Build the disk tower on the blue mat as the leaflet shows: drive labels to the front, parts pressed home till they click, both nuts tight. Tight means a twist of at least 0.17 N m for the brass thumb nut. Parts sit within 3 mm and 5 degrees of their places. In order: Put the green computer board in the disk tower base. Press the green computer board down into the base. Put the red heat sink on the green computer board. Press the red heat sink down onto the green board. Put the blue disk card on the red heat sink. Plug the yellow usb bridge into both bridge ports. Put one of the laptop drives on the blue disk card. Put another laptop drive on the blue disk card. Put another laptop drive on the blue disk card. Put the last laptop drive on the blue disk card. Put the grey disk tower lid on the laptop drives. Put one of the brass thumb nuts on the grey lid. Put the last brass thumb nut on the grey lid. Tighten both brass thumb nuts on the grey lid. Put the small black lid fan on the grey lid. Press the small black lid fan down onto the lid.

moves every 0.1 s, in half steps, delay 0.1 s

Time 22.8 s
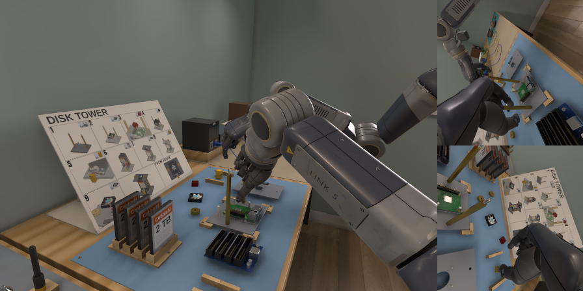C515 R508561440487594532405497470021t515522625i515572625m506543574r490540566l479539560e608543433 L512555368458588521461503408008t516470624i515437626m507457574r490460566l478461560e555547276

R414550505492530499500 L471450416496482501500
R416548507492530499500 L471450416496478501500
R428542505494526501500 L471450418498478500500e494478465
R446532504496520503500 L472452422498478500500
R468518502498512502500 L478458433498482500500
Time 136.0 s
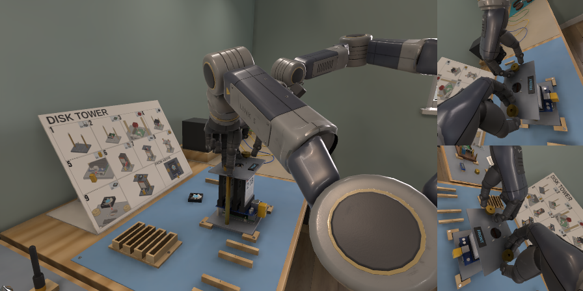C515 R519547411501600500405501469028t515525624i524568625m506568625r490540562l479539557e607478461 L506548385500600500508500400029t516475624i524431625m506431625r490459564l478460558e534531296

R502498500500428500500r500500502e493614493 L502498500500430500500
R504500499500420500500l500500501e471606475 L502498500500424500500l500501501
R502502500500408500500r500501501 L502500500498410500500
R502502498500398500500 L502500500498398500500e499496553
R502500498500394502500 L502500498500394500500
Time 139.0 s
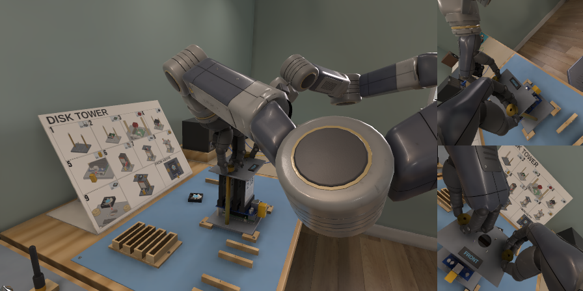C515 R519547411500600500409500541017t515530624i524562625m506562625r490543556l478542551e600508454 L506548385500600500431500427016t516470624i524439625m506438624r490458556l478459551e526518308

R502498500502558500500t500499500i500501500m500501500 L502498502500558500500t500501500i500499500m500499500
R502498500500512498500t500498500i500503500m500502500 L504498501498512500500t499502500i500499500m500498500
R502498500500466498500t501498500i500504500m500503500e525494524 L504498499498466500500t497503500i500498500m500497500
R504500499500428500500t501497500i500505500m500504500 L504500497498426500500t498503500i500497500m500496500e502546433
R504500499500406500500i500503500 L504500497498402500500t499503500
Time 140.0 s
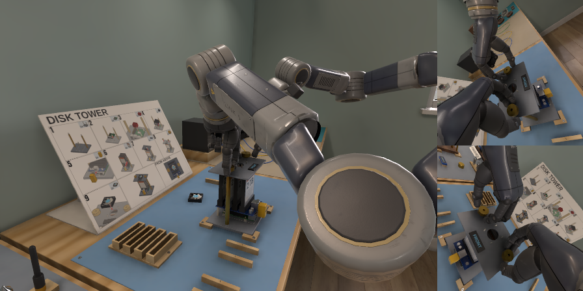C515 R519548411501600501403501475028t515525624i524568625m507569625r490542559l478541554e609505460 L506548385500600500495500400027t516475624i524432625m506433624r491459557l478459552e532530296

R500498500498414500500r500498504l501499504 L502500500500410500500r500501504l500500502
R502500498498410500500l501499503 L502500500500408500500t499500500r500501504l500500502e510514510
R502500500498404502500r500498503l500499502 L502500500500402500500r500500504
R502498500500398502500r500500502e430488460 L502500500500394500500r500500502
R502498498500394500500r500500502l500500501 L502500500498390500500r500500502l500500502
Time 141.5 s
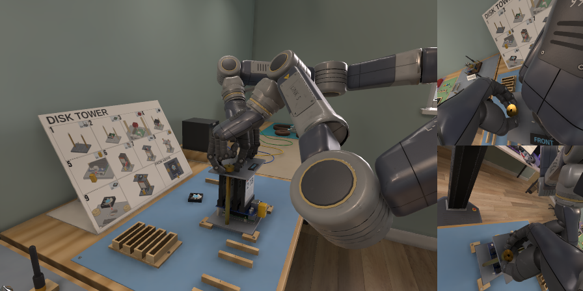C515 R519547411500600500531500405017t515530624i524562625m506562625r490540564l479539558e582499441 L506548385500600500600500507017t515470624i524439625m506438625r490460564l479461558e536532317

R502498500500522500500r500500497l501500498e515502518 L502498498500524500500t501488497r500500497e494498477
R502500500500546500500i499491497m500491496r500500497l500500498 L502498498500548500500r500500497l501499498
R502500500502572500500t501518494i499490497r500500497l500500498 L502500500500576500500r500500497l500500498
R502500500502592500500e578524561 L502500500500598500500e498512423
R502500500500602502500r500501497l500501498 L502500500502606500500t500487496i499507498r500499497l500500498
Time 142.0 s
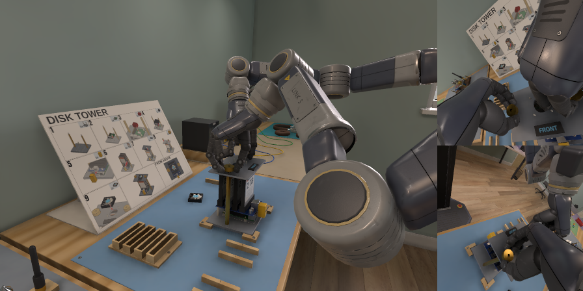C515 R519547411501600500499500400016t515531624i524562625m506562625r490540560l479539554e590502448 L506548385500600499596500473017t516471624i524439625m506438625r490460561l479460554e536533308

R502498500500604502500e578508549 L502500500502606500500l500499498
R502498500498596502500 L502498500500600500500t500485496i499508498m500507497
R502498500498588500500r499501498l500501499 L502498500500592500500t500483495m500508497r499499498l500499499
R502500498500584500500e523494512 L502500500502588500500t500482494i498509497m500509496l500499499
R502500498500584500500e508526497 L502500498502590500500i498508497r500499499
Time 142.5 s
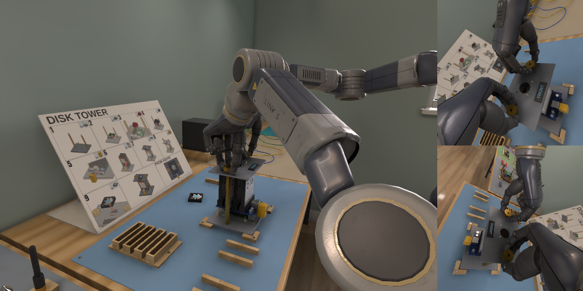C515 R519547411501600500420501439016t515531624i524562625m506562625r490541557l479541552e608503460 L506548385500600499535499406016t516471624i524439625m506438625r490459557l479459552e534532295

R502498498500588500500r500502499l500501499e492564477 L502500498500592500500r500498499l500499499
R502498500500594500500e472556466 L502498500500598500500
R502500500500598500500 L502498500500602500500
R500498500502602500500 L502500500500606500500
R500498500502600500500t502514496i498493498m500493497 L502498500500606500500t500487496i499507498m499506498
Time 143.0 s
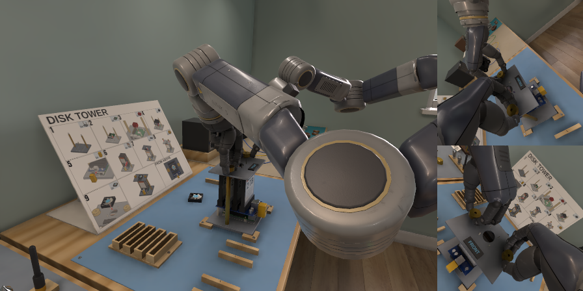C515 R519547411500600499402500519016t514531624i524562625m506562625r490543556l478542551e605513455 L506548385500600499449500414016t516470624i524439625m507439625r490457556l478458551e527521302

R502498500500584500500t501505499i499498499m500498499e437496454 L502498500500588500500t500496499i500502499m500502499
R502498500500558500500t500499500i500501500m500501500 L504498499500560500500t500501500i500499500m500499500
R502498500502512498500t500498500i501502500m500502500 L504498499500512500500t499502500i500498500m501498500
R502498500502466498500t500498500i500503500m500503500 L504498497498464500500t499503500i499498500m500497500
R504500499500428500500t501497500i500505500m500504500e552500541 L503500495498426500500t499504500i500496500m500496500e502546431
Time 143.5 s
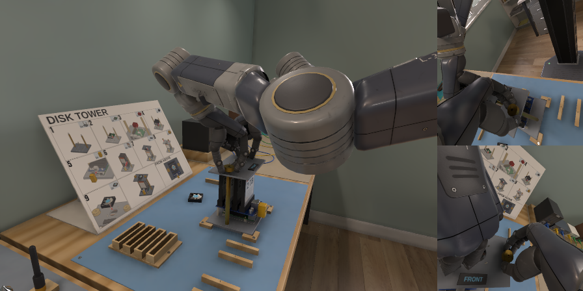C515 R519547411500600500429500570021t513528624i524563625m506564625r490543556l478542551e593513447 L506548385501600501409501459020t517472624i524436626m507437625r490457556l478458551e525510318

R504500499500406500500t501497500i500505500m500504500r500498504l500498504 L504500497498402500500t499503500i500496500m500495500r500502504l500502504
R504498499500400500500i500503500l500499503 L504500499500394500500m500496500r500501503l500501503
R502498500498400500500t501499500r500498507l501498505e553492533 L502500500500396500500t499500500i500498500r500502507l501502506
R500500500498404500500r500500504l500500503e535480526 L502500500500400500500r500500504l500500503
R500498500498408500500r500500504l500500503 L502500500500404500500r500500504l500500503
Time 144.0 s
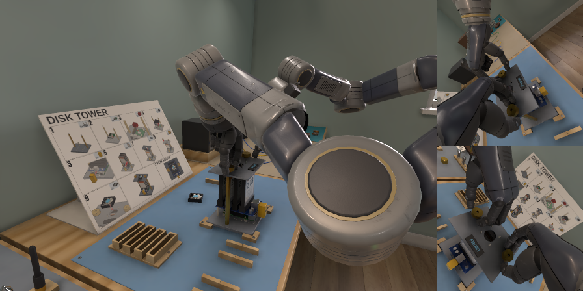C515 R519547411501600501400501497029t515525624i524568625m506568625r490541560l478540554e607512457 L506548385500600500471500404029t516476624i524432625m507431625r490459560l478460555e529525298

R500498500498408500500r500500502l500500502 L504500499500404500500r500500502l500500502
R500498500498408500500r500500502 L504500499500404500500r500500502
R502500500498408500500r500500502l501500501 L502500500500404500500e507510517
R502500500498402500500l501500501 L502500500498398500500r500501501l501500501
R502498500500396502500r500499501 L500500498498392500500r500501501
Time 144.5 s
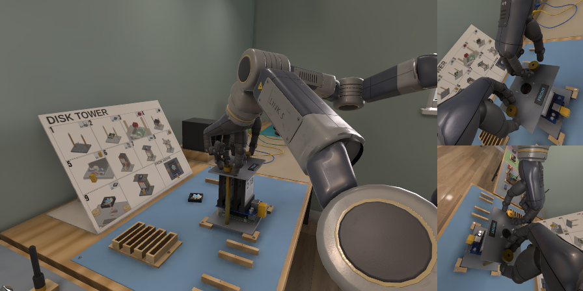C515 R519547411501600500438501422029t515524624i524568625m506568625r490541565l478540558e604511456 L507548385500600500557500418029t515475624i524431625m507431625r490459565l478460558e534532295

R502498498500396502500l500499501e412458449 L500500500500390500500r500501501
R502498498498404500500t500505500i500495500m500495500l500499501 L502498500500398500500t500495500i500505500m500505500l500501501
R502498498498424500500e429458444 L502498498498420500500
R502498498500448500500t500505500i500495500m500495500 L502498498498446500500t500495500i500505500m500505500
R502498500502476502500t500499500i500495500m500495500 L504498497498474500500t500501500i500505500m500505500
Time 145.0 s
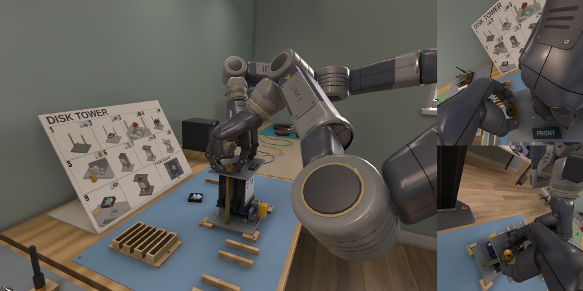C515 R519547411501600499525499403021t515528625i524564625m506564625r490540566l478539559e582500441 L506548385500600501600500501021t515472625i524436625m507435625r490460566l478461560e535531315

R504498499t500499500i500497500m500495500 L504500499498492500500i500505500m500505500
Rt500502500i499499500m500499500 L502500500t500497499i499501499m500501499
Rt501510498i499496499m500497498r500500499l500500499 Lt501490498i499504499m499504498r500500499l501500499
R502500502500508500500t501515496i498494498m500494497r500500497l501500497 L504500499500510500500t502483495i498507497m499507496r500500497l501500497
R502500500500528500500i499493498 L502498500500530500500t502481494i499509497m499509496e493500473
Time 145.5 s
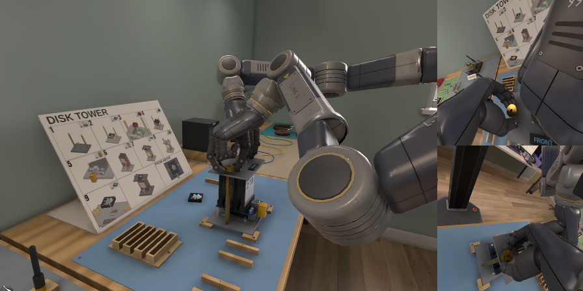C515 R519547411500600500531500405019t515528625i524562626m506562626r490540566l478539559e582500441 L506548385500600500600500508019t515471624i524438625m507437625r490460566l479461560e535530316

R502500500500554500500t501514496i499492497m500492497r500500497l501501497 L502498498500556498500r500500497l501500497
R502500500500580500500r500500497l501501497 L502498498500582498500i499509497r500500497l501500497
R502500500500596500500t502515496i498491497m500491496r500500497e580530559 L502500500502600500500i498509497r500500497e498510421
R502500500500602500500t502517495r500500497l500500498 L502500500502608500500t500483495r500500497l500500498
R502500500500602500500t502519494i498490497m499490496r500500497l500500498 L502498500502608500500r500500497l500500498
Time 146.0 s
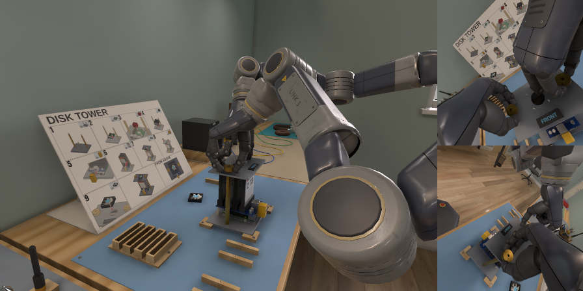C515 R519547411501600500475500403017t515530624i524562625m506562625r490540561l479540555e596506452 L506548385501600499587499451016t516470624i524439625m506438625r490460561l480461555e534532302

R502500500500598502500l500500498e557500533 L502498500502602500500
R504500499500592502500t503519494r500501498l500501498e540504519 L502498500502596500500r500499498l500499498
R504500499500592500500e519540495 L500498498502596500500
R502500500500594500500e498554478 L500498500502598500500
R502500500500596500500r499501499l500501499 L502498500500600500500t500482494m500508497r499499499l500499499
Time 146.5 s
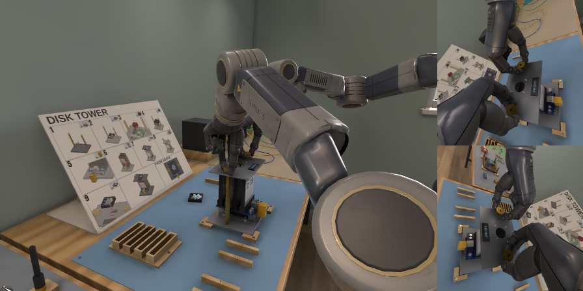C515 R519547411500600500409500459016t515530624i524561625m506561625r490540557l479541552e610511458 L506548385501600499511499401016t515470624i524439625m506438625r491460557l479460552e531528293

R502498500500598500500 L502498500500604500500
R502500500500602500500 L502498500502606500500
R502500500500604500500t502517495i498491497m500491496r500501499e429496454 L502498500502608500500t499484495i499508497m500506497r500499500l500499500
R502498498502590498500t501508498i499496499m500496499r500501500 L502498500500594500500t499493498i499504499m500503499
R502498498502568498500t500499500i500501500m500501500r500500501 L502498500500570500500t500501500i499500500m500499500r500501500l500501500
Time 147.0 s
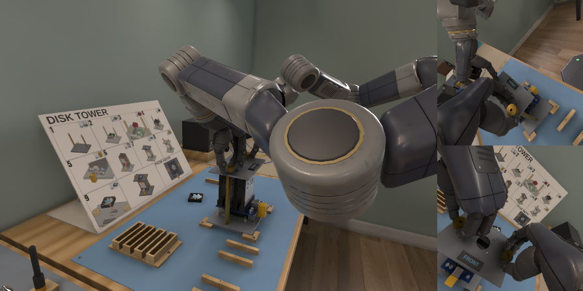C515 R519547411500600499413500549016t515530624i524561625m506561625r490541556l478542551e599516450 L506548385500600500424500435016t516470624i524438625m506438625r490459557l478459551e525515309

R502498498502524500500t500499500i500502500m500502500r500499500 L504498499500526500500t500502500i500499500m500499500r500501500l500501500
R504500499500478498500t501498500i500503500m500503500 L504498499498478500500t499503500i500498500m500497500
R504500499500440498500t501497500i500504500m500504500e543496537 L504500499496436503500t499504500i500497500m500496500e500538441
R504500499500414498500t500496500i500505500m500505500r500500503l500500502 L504500497498408500500t500503500i500497500
R504498499500402500500t500498500r500499504l500499503 L504500497500398500500t500501500
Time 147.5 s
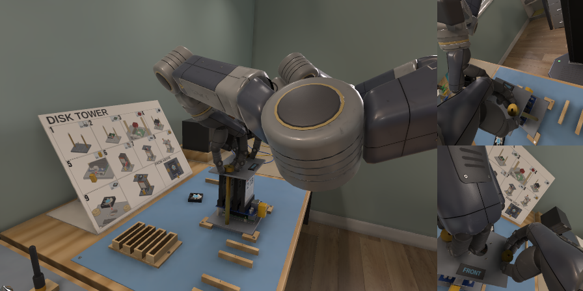C515 R519547411500600500416501554023t515527625i524565625m506565626r490541556l478542551e597515449 L506548385500600500420500440023t516474624i524435625m506435625r490459557l478459551e525513311

R502498500498400500500r500501505l501498506e555496535 L502500498500396500500e523554427
R502500500498402500500r500500505l500499503e538480530 L502498500500398500500i500498500m500499500r500500501l501500501
R500500500498406500500r500500504 L502500500500402500500
R500498502498408500500r500499503l500500502 L504500499500404500500m500499500r500500502l501500501
R500498500498408500500r500500502 L504500499500404500500m500499500r500500503l500500502
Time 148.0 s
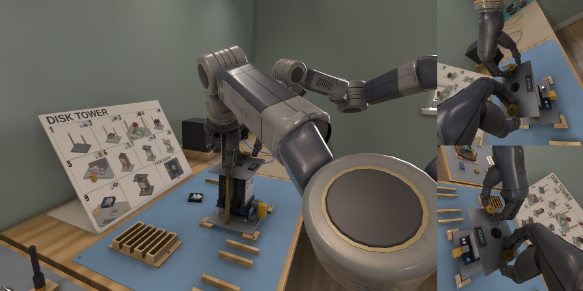C515 R519548411501600500406501467029t515524625i524568625m506568626r490541563l478540556e609513458 L506548385500600500503500400027t516475624i524432625m506433625r490460557l478460552e530527293

R502498500498406500500r500500502 L502500500500402500500r500500503
R502498500500400502500l500500502e442480474 L502500500500396500500
R500498498500396502500 L500500500498392500500l500501501
R502500498498396500500e414458452 L500500500498392500500r500500501l500500501
R502500498498402500500t500506500i500495500m501495500l501499501 L500498498498396500500t499496500i500505500m501504500r500500505l501501505
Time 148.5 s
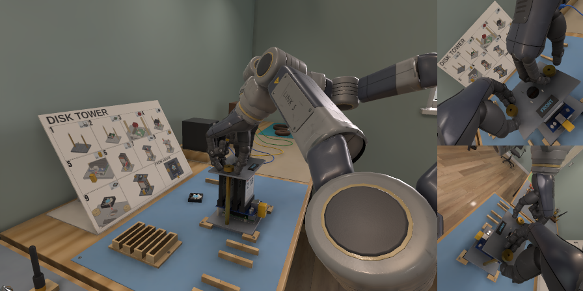C515 R519547411501600501468501405029t515524625i524568625m506569626r490540566l478540559e597509452 L507548385501600500583500444028t516475624i524432625m506432625r490460561l478460554e533531299

R500496500500420502500 L502498498498414500500r500500505l501501505e499484573
R502496498500444500500t500506500i500495500m500494500 L504498499498440500500t500496500i500505500m500505500
R504498499500472500500t500500499i500495500m500494500 L504498497498468500500t500501500i500505500m500505500
Rt500499500i499500500m500497500 Li500505500m499500500
R504500499502498500500t500509498i499497499m500497498r500500499l500500499 Lt500496499i499502499m500501499
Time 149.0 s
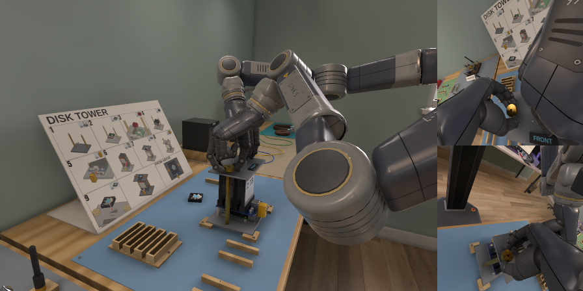C515 R519547411500600499530499405020t515528625i524563626m506563626r490540566l479539560e582501440 L506548385500600500600500507020t515472624i524437626m506436626r490460566l479461559e533528315

Rt501517496i499494498m499495497r500500497l500500497 Lt501488497i499504498m500505498r500500498l500499498
Rt502519495i499493498m499493497l501500497 L502500500t502482495i498508497m500508497r500500497l501500497
R504498499500506500500t502517495i499493498m500493497r500500497 L502500500500506500500t501488497i499507498m500506498r500500497l501500497
R504498497500524500500t502517495i498492498m500492497r500500497l501501497e518504519 L502498498500526500500i499506498r500500497l501500498
R502500498500548502500t502518494i498491497m500491496r500500497 L502498498500550500500r500500497l500500498
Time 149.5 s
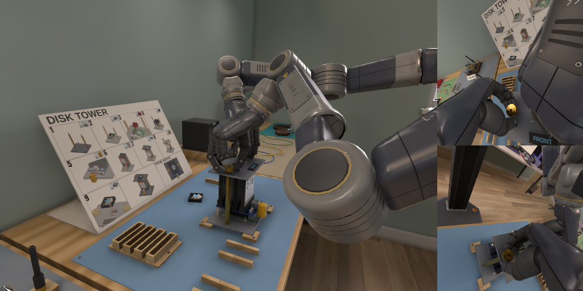C515 R519547411501600500530500405017t515531624i524563625m506562625r490540563l479539557e582501440 L506548385500600500600500506017t515470624i524438625m506437625r490460563l479461557e533528315

R502500500502574502500t502519494r500500497l500500498 L502500500502576500500t501488497r500500497l500500498
R502500500500594500500r500500497l500500498e577536557 L502500500502598500500r500500497l500500498e498510419
R502500500500602500500l500500498 L502500500500608500500t501487496r500499497l500499498
R502500500500602500500 L502500500500608500500i499506498l500499498
R502500500500600500500r500501498l500501498e563508533 L502498500502604500500t501485496i498508498m499507498r500499498l500499498
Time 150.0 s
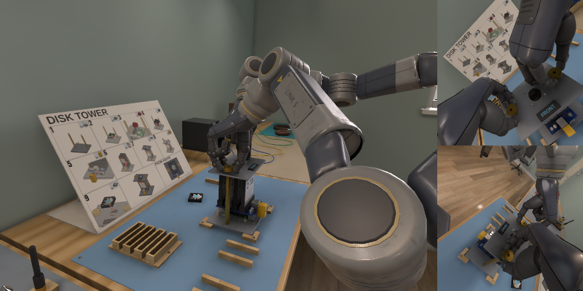C515 R519547411501600501460501408017t515531624i524562625m506562625r490540559l479540553e599508454 L507548385500600499577499437017t515470624i524438625m506438625r490460559l479460553e533530298

R502500498498596500500e544506521 L502498500502600500500t501483495m499508497
R502500498500594500500e521542494 L502500500502600500500r499499499l500499499
R502500498500598500500r499501499l500501499e501568471 L500500500502602500500m500507497r499499499
R502498500500602500500 L502500500500606500500i499508497l500499499
R502498500500602500500 L502500500500608500500
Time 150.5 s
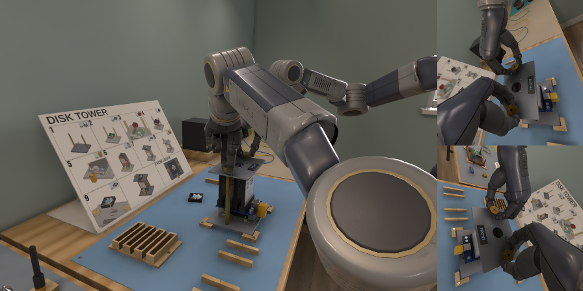C515 R519547411501600500403501475017t514531624i523562625m506562625r490541557l478541551e609517456 L506548385500600499493500400016t516470624i523438625m505439625r490458557l478459551e529525294

R500500500502604500500t503519494r500502499 L502500500500610500500
R502500500502604500500t503516495i499492498m500492497r500501500e429492456 L502498500500610500500t499486496i499508498m500505498r500499499
R502498500502588500500t501507498i500497499m500497499 L504498499500592500500t499494498i499503499m500502499r500499500
R500498500502564500500t500499500i500501500m500501500r500499500 L504498499500566500500t500501500i499500500m500499500r500501500
R502498500502520498500t500498500i500502500m500502500r500499500e479492487 L504498499500522500500t500502500i500499500m500498500r500501500
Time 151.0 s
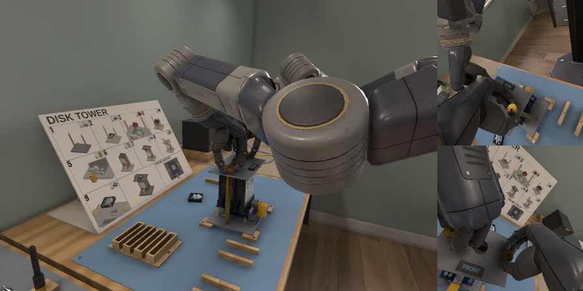C515 R519547411500600500421500562017t514530624i524562625m506562625r490542556l478542550e596519446 L506548385500600500414500449017t517470624i524437625m506438625r490457556l478458551e524511314

R502498500500476498500t500498500i499504500m500503500 L504498499498476500500t499503500i500498500m500497500
R502500500500436500500t501497500i500504500m500504500 L504500497498434500500t499504500i500497500m500496500e501538437
R504500499500410500500t501496500i500504500m500504500r500499504l501498502 L504500497498406500500
R504500499500400500500t501497500l500498505e563496544 L504500497498394500500t500501500
R504498499500396500500t501499500r500499507l500499504 L504500499500392500500
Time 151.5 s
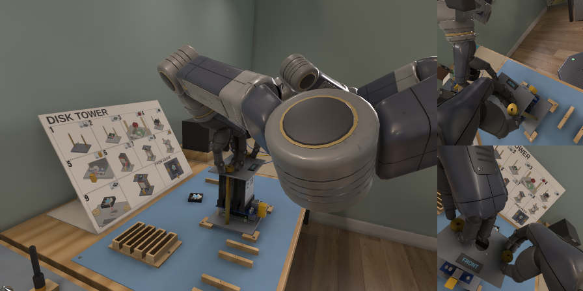C515 R519547411501600500404501527028t515525625i524568625m506568625r490541558l479540552e605518453 L506548385500600499442499418026t516475624i524433626m506433625r490458556l478458551e526519301

R502498500498398500500l500499506e533482527 L504500499500396500500
R500498500498404500500r500500504 L502500500500400500500i500499500
R500498502498406500500r500500502 L502500500500400500500
R500500500498406500500r500500502l501500502 L502500500500402500500e510516498
R500498500498404500500 L502500500500400500500
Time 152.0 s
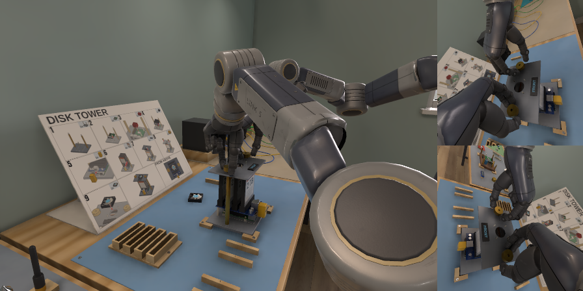C515 R519547411501600501415501447029t515524625i524568625m506568625r490540565l478539559e608515456 L506548385500600499525499403026t516474624i524433625m506433625r490458556l478458551e531527292

R502498498500400500500 L502500500500394500500i500498500m500499500r500500501l500500501
R502498498498396500500e424464461 L502500500500392500500
R502500498498396502500e417448454 L500500500498392500500
R502498500498406502500t500506500i500495500m500495500 L500498498498400500500t499496500i500504500m501504500r500501509l501503508
R502498500500428500500 L502498498498422500500
